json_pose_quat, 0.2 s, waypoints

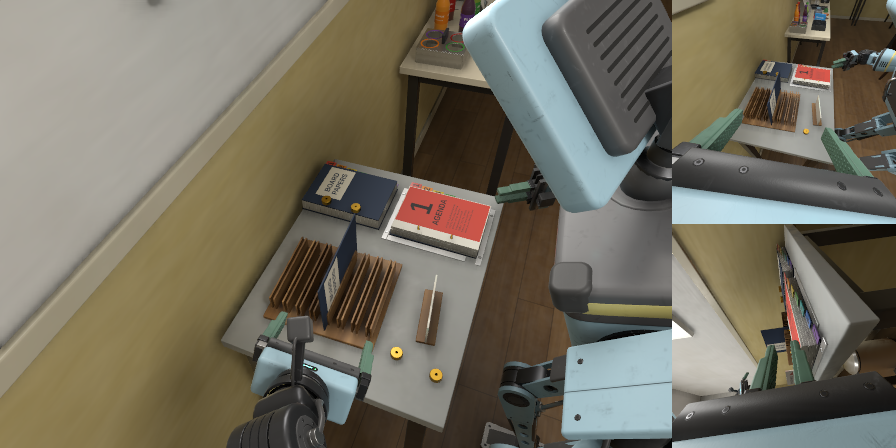R 239 -374 58, 88 47 -6, 0 -12 -99, 20. L 437 249 333, 16 -83 -54, -98 -6 -20, 110. Base. Camera 282 510 900, 28 -60 -75, -93 -36 -6
{"right": {"position": [0.239, -0.374, 0.058], "rotation": [0.569, -0.641, 0.343, -0.383], "gripper": 0.020}, "left": {"position": [0.437, 0.249, 0.333], "rotation": [0.259, 0.607, -0.633, 0.405], "gripper": 0.110}, "base": [0.000, 0.000, 0.000]}

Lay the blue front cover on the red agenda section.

{"right": {"position": [0.240, -0.373, 0.101], "rotation": [0.573, -0.646, 0.324, -0.387]}}
